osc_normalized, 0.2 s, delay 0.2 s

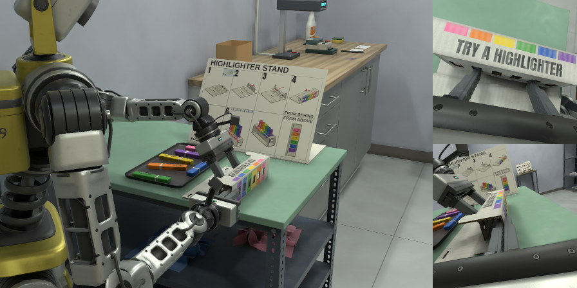R 455 13 888, 79 61 0, 61 -79 -4, 2. L 506 123 881, 33 -43 -84, -79 -61 0, 80. Base. Camera -81 -1064 1434, 39 86 -33, 91 -41 1

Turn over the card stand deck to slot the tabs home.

[0.000, 0.000, 0.000, 0.000, 0.000, 0.000, 1.00, 0.007, -0.008, -0.001, 0.000, 0.000, 0.000, -0.45, 0.000, 0.000, 0.000]
